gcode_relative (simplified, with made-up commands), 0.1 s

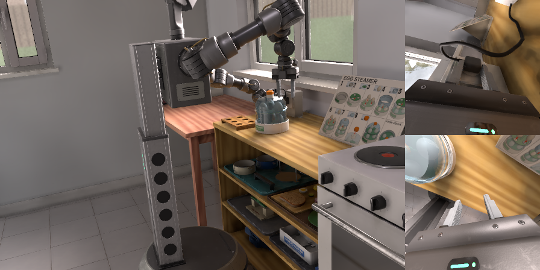R 486 -151 213, 1 0 -100, 72 -69 0, 50. L 671 260 95, 31 -95 0, -2 0 -100, 39. Base. Camera -299 -1758 557, 22 94 -27, 96 -26 -9

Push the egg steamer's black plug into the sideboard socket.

T2 G91 G1 X0.0 Y0.0 Z0.0 A0.0 B0.0 C0.0 S53.9
